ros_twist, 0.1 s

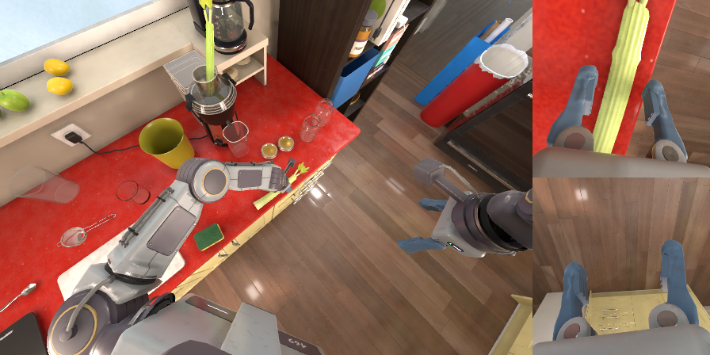R 337 -217 432, 8 4 -100, 95 -31 7, 72. L 477 32 27, 29 -17 -94, -52 -85 0, 44. Base. Camera 213 18 759, 34 12 -93, 33 -94 0

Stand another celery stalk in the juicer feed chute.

right_twist: {linear: {x: 0.000, y: 0.000, z: 0.000}, angular: {x: 0.00, y: 0.00, z: 0.00}}
right_gripper: {position: 0.072}
left_twist: {linear: {x: 0.003, y: -0.004, z: -0.019}, angular: {x: 0.00, y: 0.00, z: 0.00}}
left_gripper: {position: 0.039}
cmd_vel: {linear: {x: 0.000, y: 0.000}, angular: {z: 0.00}}
